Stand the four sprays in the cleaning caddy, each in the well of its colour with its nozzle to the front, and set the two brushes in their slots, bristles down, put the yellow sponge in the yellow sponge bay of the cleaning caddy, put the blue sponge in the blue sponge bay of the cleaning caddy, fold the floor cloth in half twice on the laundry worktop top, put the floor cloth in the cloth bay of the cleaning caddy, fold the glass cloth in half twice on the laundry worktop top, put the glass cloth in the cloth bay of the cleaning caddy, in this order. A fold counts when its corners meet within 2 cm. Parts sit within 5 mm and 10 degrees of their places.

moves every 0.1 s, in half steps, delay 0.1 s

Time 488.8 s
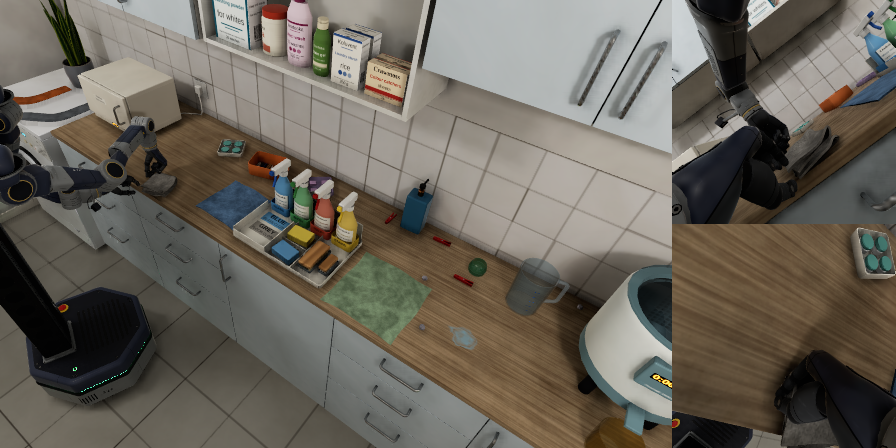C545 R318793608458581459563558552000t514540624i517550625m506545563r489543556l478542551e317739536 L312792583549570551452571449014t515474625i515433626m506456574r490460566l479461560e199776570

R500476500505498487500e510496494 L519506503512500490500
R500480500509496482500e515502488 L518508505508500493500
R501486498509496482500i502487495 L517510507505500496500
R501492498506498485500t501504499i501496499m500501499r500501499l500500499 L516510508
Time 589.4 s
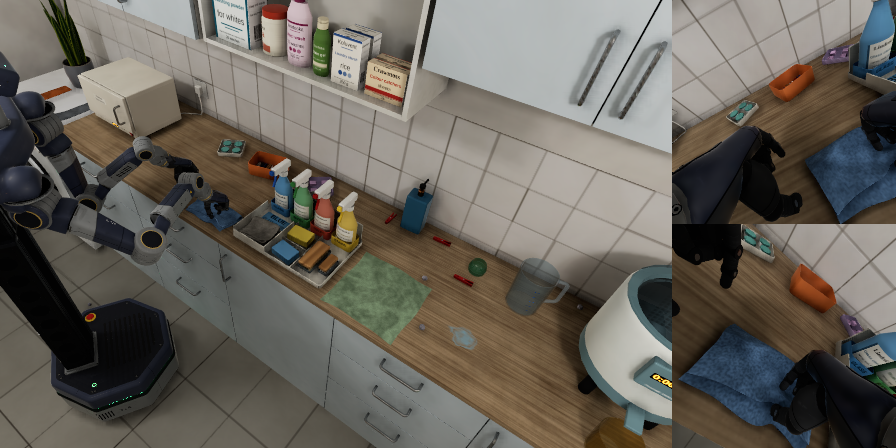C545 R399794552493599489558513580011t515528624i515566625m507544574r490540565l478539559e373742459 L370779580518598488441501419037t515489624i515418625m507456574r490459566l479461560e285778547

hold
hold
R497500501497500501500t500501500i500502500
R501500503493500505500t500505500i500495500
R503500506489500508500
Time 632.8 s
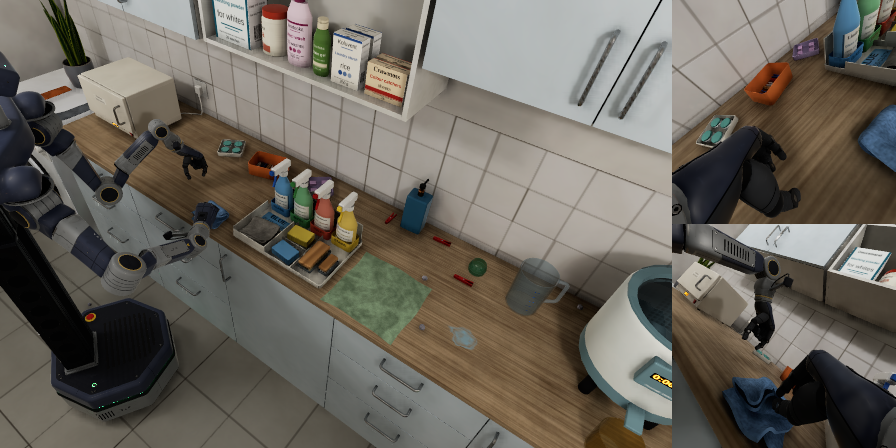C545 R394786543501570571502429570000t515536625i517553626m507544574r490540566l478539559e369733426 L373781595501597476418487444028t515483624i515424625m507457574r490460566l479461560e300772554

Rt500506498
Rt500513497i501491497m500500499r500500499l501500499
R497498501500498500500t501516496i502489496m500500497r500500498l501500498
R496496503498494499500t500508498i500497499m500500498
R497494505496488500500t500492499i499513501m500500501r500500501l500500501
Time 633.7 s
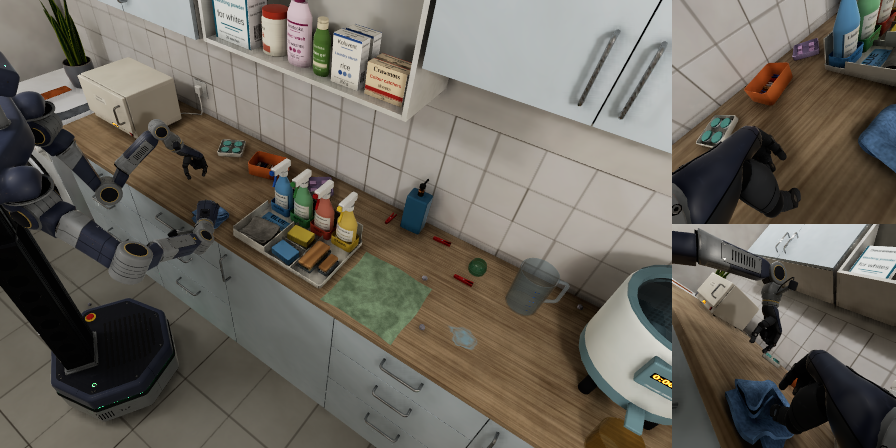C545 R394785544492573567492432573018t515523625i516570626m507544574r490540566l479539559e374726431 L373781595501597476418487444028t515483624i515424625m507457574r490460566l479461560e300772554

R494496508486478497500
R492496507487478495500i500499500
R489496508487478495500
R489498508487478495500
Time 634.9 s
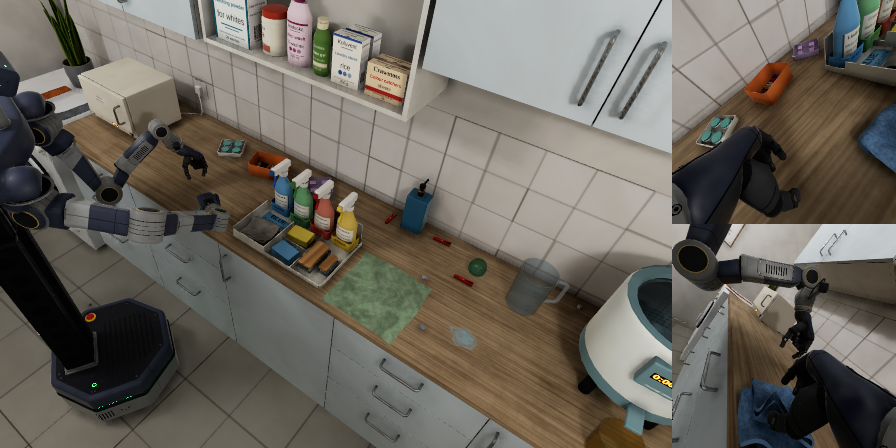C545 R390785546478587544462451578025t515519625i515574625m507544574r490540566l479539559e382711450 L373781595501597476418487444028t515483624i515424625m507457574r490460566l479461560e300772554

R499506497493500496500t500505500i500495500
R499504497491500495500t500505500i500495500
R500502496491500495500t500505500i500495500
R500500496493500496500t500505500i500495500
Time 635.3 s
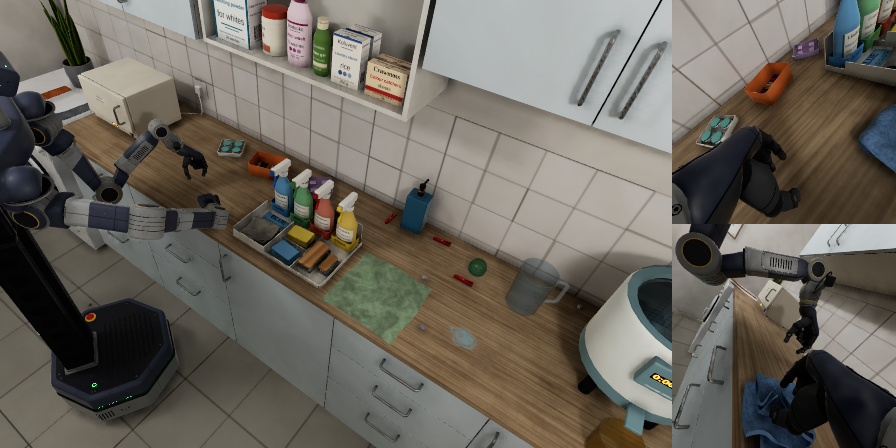C545 R391787545481590539461457581014t515526625i515568626m507544574r490540566l479539559e382708452 L373781595501597476418487444028t515483624i515424625m507457574r490460566l479461560e300772554

R498502495t500505500i500495500
R498502495496500498500t500505500i500495500e499504497
R501502494496500498500t500505500i501494500e500510496
Rt500506500i501494500e499508497
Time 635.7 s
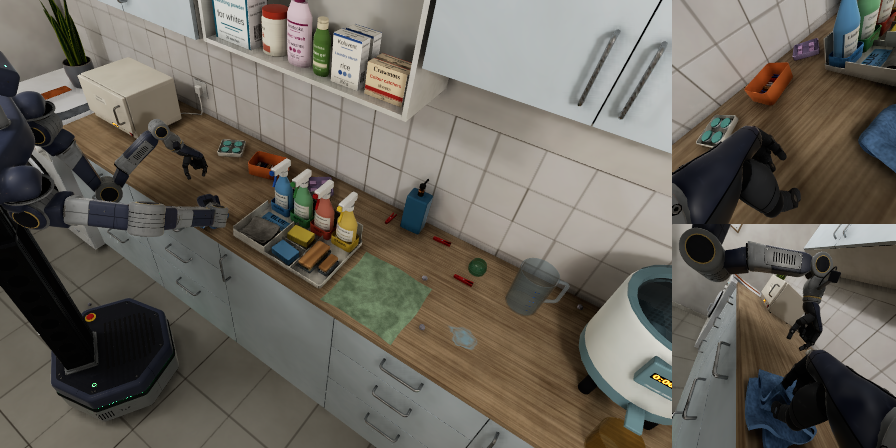C545 R391787544482592535460461583006t515532625i515562626m507544574r490540566l479539559e382707452 L373781595502597476418487444028t515483624i515424625m507457574r490460566l479461560e300772554

R500500496t500506500i501494500
Rt499506500i500494500
Rt500506500i501494500
Rt500508499i501493499
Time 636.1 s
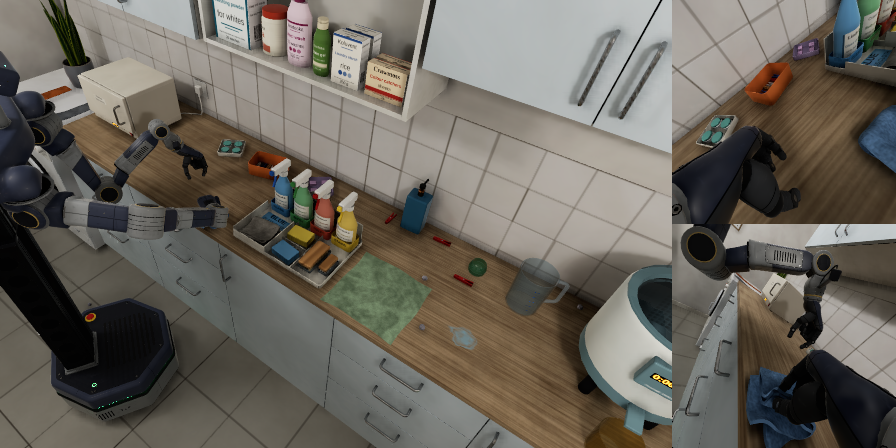C545 R392788543483592535460461583000t515537625i516557626m507544574r490540566l479539559e382708451 L373781595501597476418487444028t515483624i515424625m507457574r490460566l479461560e300772554

Rt500509499i501491498
Rt500507498i500494498
Rt501511496i502489497m500500499r500500499l500500499
Rt502516494i503483494m500500497r500500497l501500497
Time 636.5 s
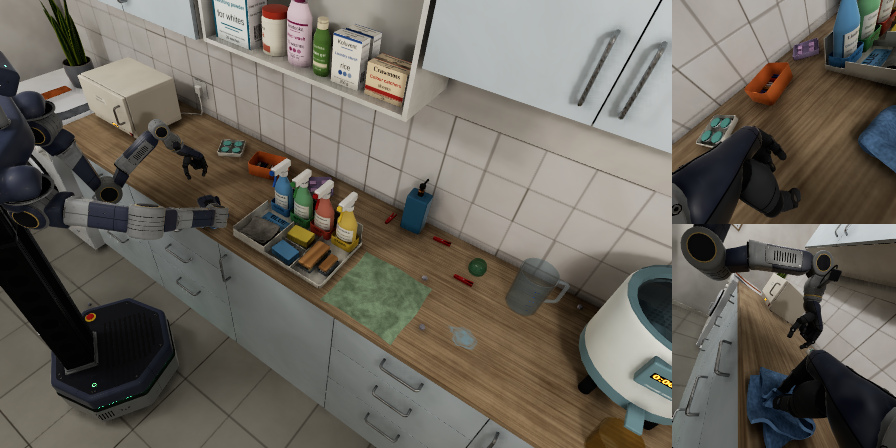C545 R392788543483592535460461583000t515538626i516556627m507544574r490540566l479539559e382708451 L373781595501597476418487444028t515483624i515424625m507457574r490460566l479461560e300772554

Rt501519493i503481493
Rt501519493m500500497r500500497
R500492500498506499500m500500497r500500497l501500497
R503482504496518498500m500500497
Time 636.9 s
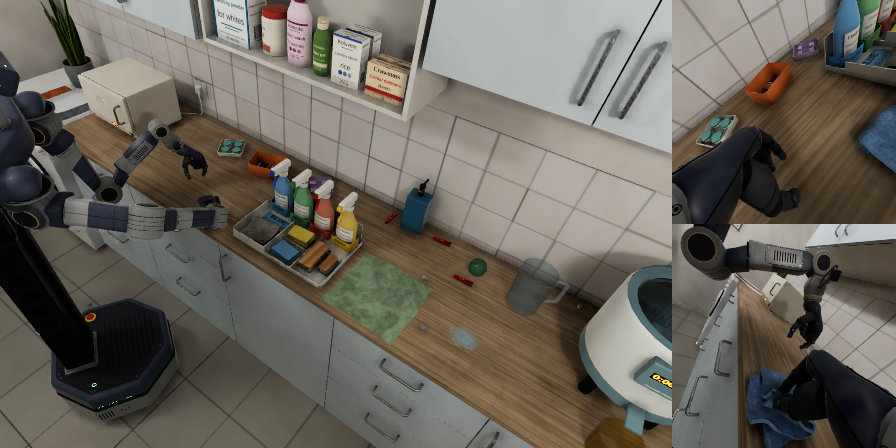C545 R392788543483592535460461583000t515538626i516554626m507544571r490540563l479539557e382708451 L373781595502597476418487444028t515483624i515424625m507457574r490460566l479461560e300772554

R507472508496530498500m500500497r500500497
R511460510495540497500m500500497r500500497l500500498
R516456517490544497500m500500497
R520460526485546499500m500500497r500501497l500501498
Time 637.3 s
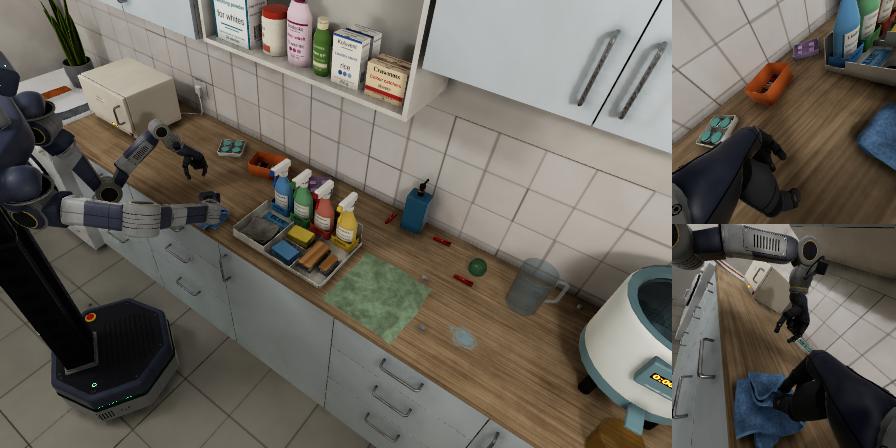C545 R394782545491594534478465591000t514538626i516554626m507544567r491540560l479539554e381700446 L373781595501597476418487444028t515483624i515424625m507457574r490460566l479461560e300772554

R523466534479544501500m500500497
R527470539478542500500m500501498l500501499
R530478543478538500500r499501499l500501499
R530488545478532502500m500501499e467442616
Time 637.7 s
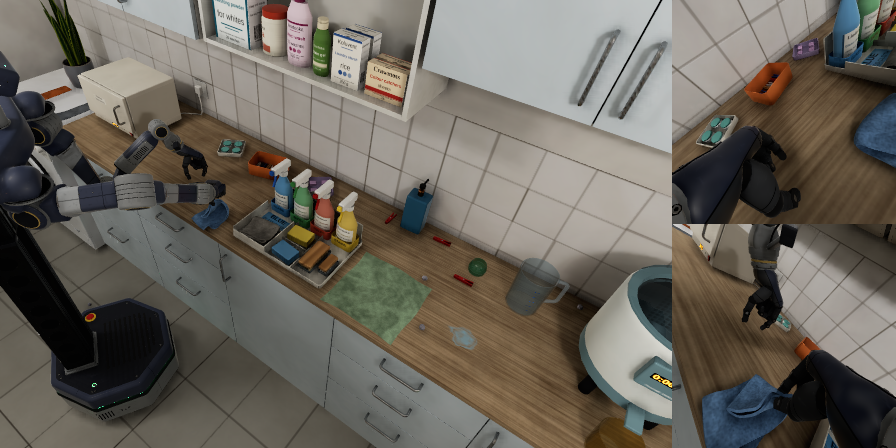C545 R400775551501598522510478597000t514538626i516554626m507544564r491541557l479540552e379683458 L373781595501597476418487444028t515483624i515424625m507457574r490460566l479461560e300772554

R529494544480524503500r499501499l500501499e472476596
R525500538483516502500r500502499e486504565
R519502524488512501500l500501500e496514538
R508502506e500510518
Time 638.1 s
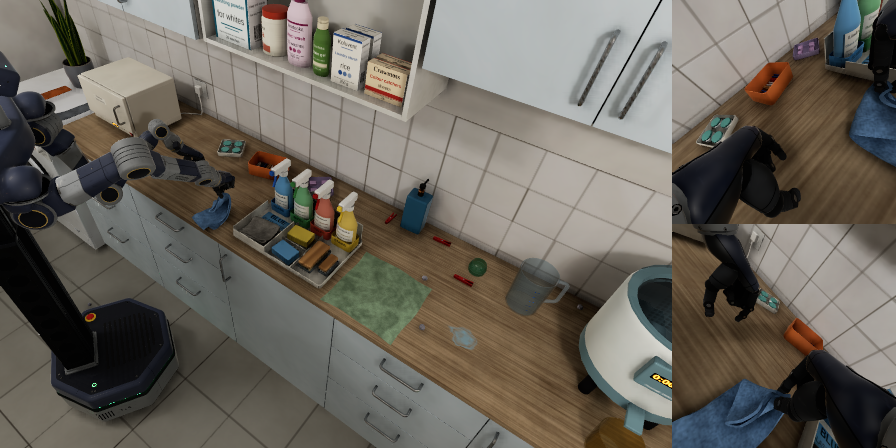C545 R407774560501600507528493596000t513538626i516553626m507545563r490542556l478541551e374676477 L372781595502597476418487444028t515483624i515424625m507457574r490460566l479461560e300772554

Re502506505
hold
hold
R498500499
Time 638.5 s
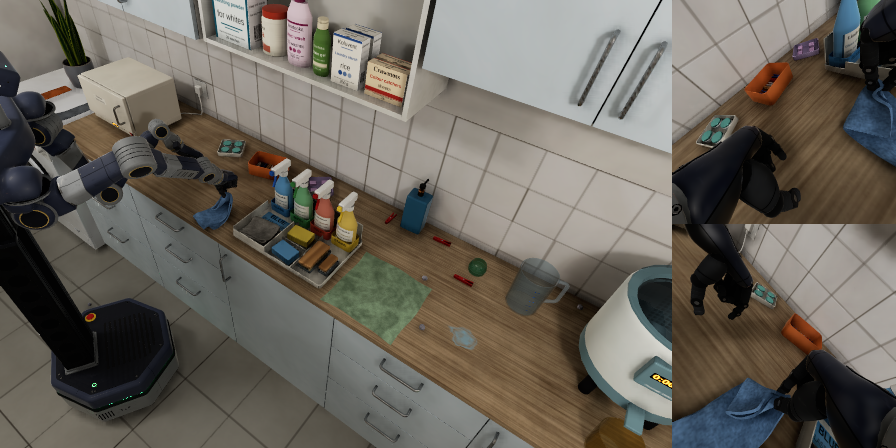C545 R408774561501600504531495595000t513538626i516553626m507545563r490543556l478542551e373676479 L373781595502597476418487444028t515483624i515424625m507457574r490460566l479461560e300772554

hold
hold
R506496514498504499500
R515494528497508501500
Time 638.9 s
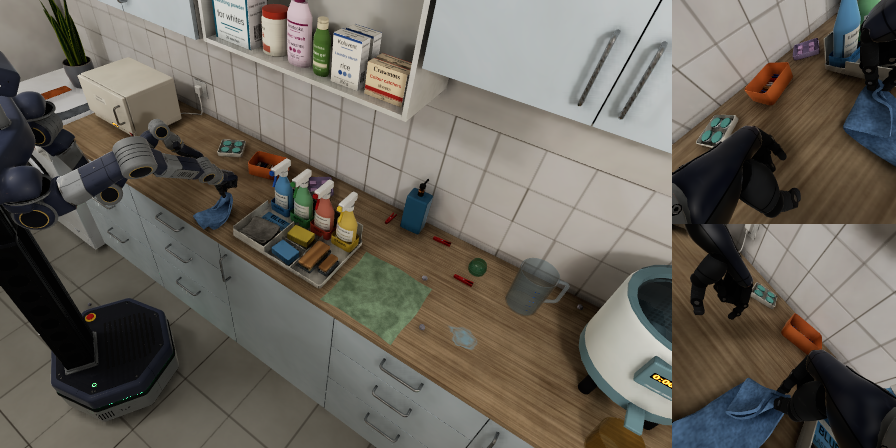C545 R408774562501600504531496595000t513538626i516553626m507545563r490543556l478542551e374676479 L373781595501597476418487444028t515483624i515424625m507457574r490460566l479461560e300772554

R518496539499510502500
R522502541500512500500
R521510538501512498500
R518514534501510498500
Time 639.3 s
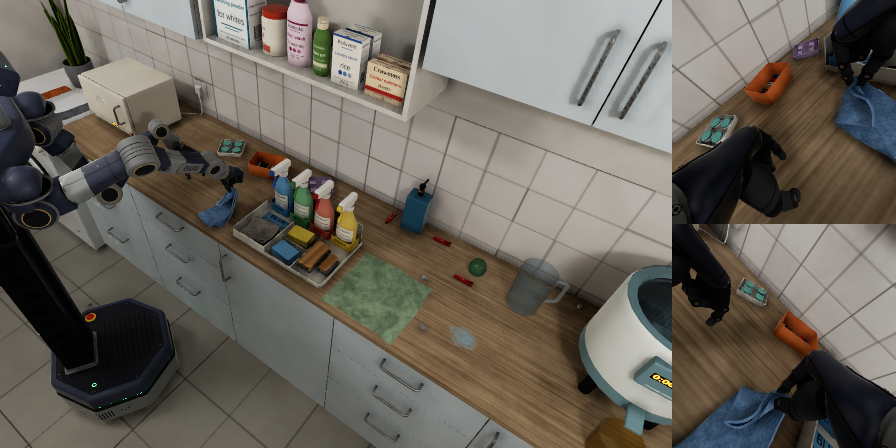C545 R413775570501600503539497592000t513538626i516553626m507545563r490543556l478542551e373680486 L373781595502597476418487444028t515483624i515424625m507457574r490460566l479461560e300772554

R513516532500508500500
R509516525500506500500
R504510513501504498500
hold
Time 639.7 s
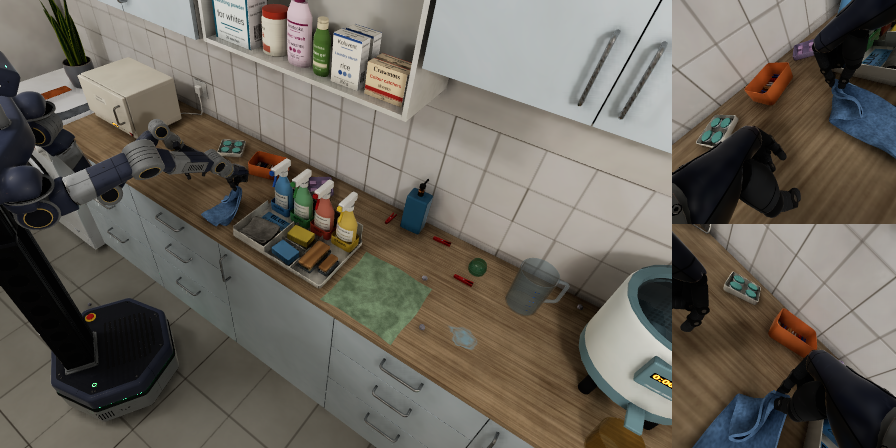C545 R416778577501600503544497590000t513538626i516553626m507545563r490543556l478542551e372688492 L373781595502597476418487444028t515483624i515424625m507457574r490460566l479461560e300772554

R499498497
hold
hold
hold
R506512501500498500500
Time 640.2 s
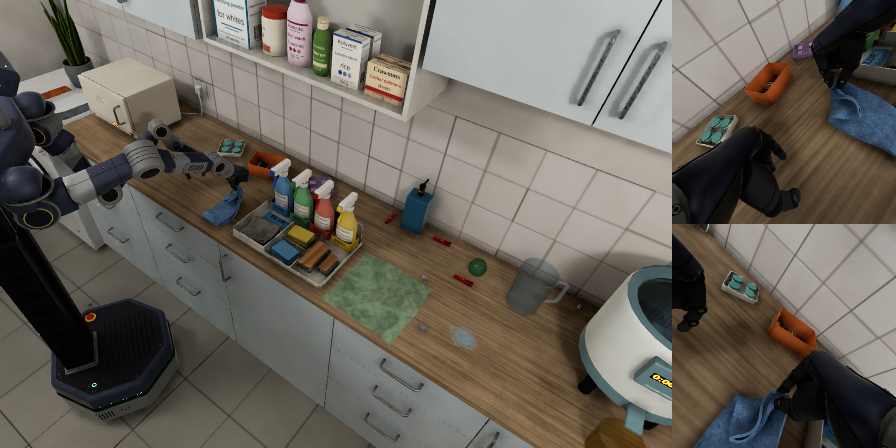C545 R417779577502600504544496590000t513538626i516553626m507545563r490543556l478542551e372688493 L372781595502597476418487444028t515483624i515424625m507457574r490460566l479461560e300772554

R513526505500496500500e512552495
R515534506500494500500e512564495
R517534502501496498500e511564501
R511534501e505556498
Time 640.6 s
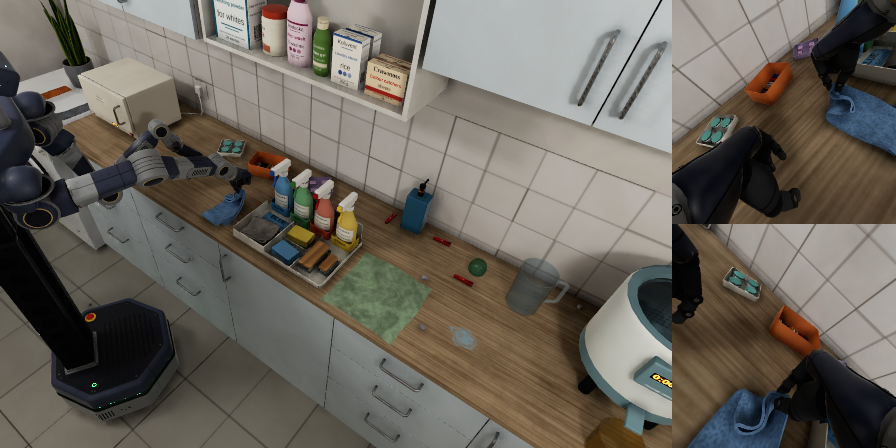C545 R419783578501600504542496591000t513538626i516553626m507545563r490543556l478542551e374697492 L372781595502597476418487444028t515483624i515424625m507457574r490460566l479461560e300772554

R505534498
R503532499503500499500
R502528501
R500516500
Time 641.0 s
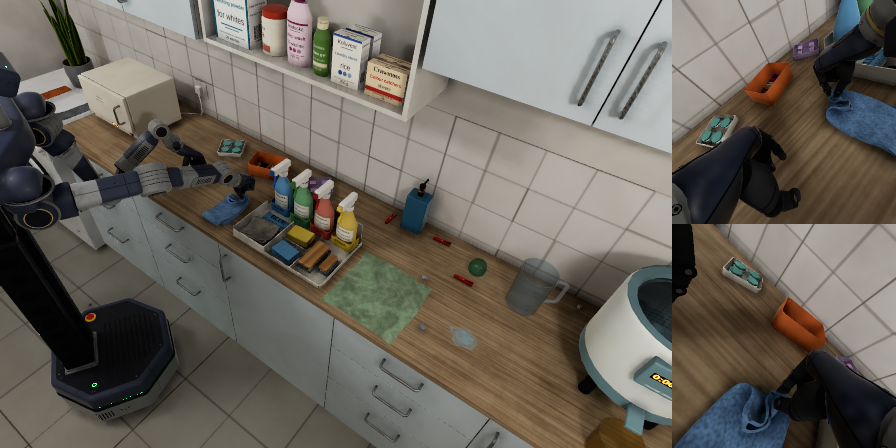C545 R422790578502600504541496591000t513538625i516553626m507545563r490543556l478542551e375707492 L372781595502597476418487444028t515483624i515424625m507457574r490460566l479461560e300772554

R498508499
hold
hold
R498504499t503518494
